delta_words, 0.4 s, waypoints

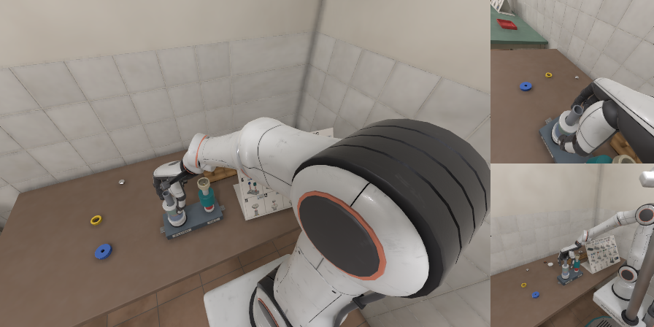R -258 586 387, -15 97 -21, -80 0 60, 46, tips 22 21 177, 22 113 178, 9 63 98, -14 58 86, -31 56 79. Base. Camera 737, 0 71 70, 100 0 0

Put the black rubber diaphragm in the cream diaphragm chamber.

R left 2 up 49 away 3 tipaway 0 close 1t499500500i500500500m500499507r500499507l501500505 B500500499
